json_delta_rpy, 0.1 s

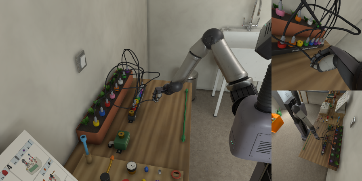R 482 -361 73, 34 9 -94, 51 -85 10, 6, tips 12 29 104, 20 46 105, 4 49 106, -8 35 48. Base. Camera 327 625 808, 22 -80 -56, -97 -23 -5

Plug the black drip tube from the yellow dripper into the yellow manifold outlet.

{"arm": {"position": {"x": 6.0, "y": 0.8, "z": 5.1}, "rotation": {"roll": 1.0, "pitch": -5.5, "yaw": 0.1}, "grip": 0.00}}
